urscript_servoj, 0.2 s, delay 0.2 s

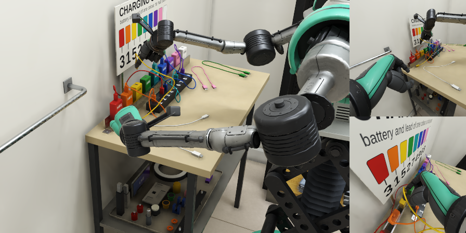R joints 55 -1 -43 66 -15 -96 120, 659 -75 177, 53 10 -84, 21 -98 1, 1, tips 14 35 124, 16 59 127, 7 45 64, -10 42 56, -22 41 51. L joints 26 84 -45 97 163 -41 -69, 455 297 163, 6 -62 -78, -78 45 -42, 15, tips 15 -26 124, 15 -68 125, 6 -43 74, -10 -40 66, -21 -39 59. Torso joints 309. Base. Camera 15 1126 744, 33 -80 -50, -91 -40 4
servoj([0.9596, -0.0196, -0.7549, 1.1531, -0.2646, -1.6823, 2.1010]) # right
rq_move(252) # right
set_thumb([0.014, 0.035, 0.124]) # right
set_index([0.016, 0.059, 0.127]) # right
set_middle([0.007, 0.045, 0.064]) # right
set_ring([-0.010, 0.042, 0.056]) # right
set_little([-0.022, 0.041, 0.051]) # right
servoj([0.4563, 1.4609, -0.7916, 1.6863, 2.8398, -0.7125, -1.2005]) # left
rq_move(216) # left
set_thumb([0.015, -0.026, 0.124]) # left
set_index([0.015, -0.068, 0.125]) # left
set_middle([0.006, -0.043, 0.074]) # left
set_ring([-0.010, -0.040, 0.066]) # left
set_little([-0.021, -0.039, 0.059]) # left
set_torso([0.309])
set_base([0.000, 0.000, 0.0000])

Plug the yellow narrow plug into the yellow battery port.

servoj([1.0183, -0.0432, -0.8835, 0.9824, -0.2112, -1.6727, 2.3905]) # right
rq_move(255) # right
set_thumb([0.015, 0.044, 0.121]) # right
set_index([0.018, 0.047, 0.123]) # right
set_little([-0.021, 0.041, 0.051]) # right
servoj([0.4565, 1.4617, -0.7914, 1.6874, 2.8399, -0.7124, -1.1998]) # left
rq_move(215) # left
set_index([0.015, -0.068, 0.126]) # left
set_base([0.000, 0.000, 0.0003])
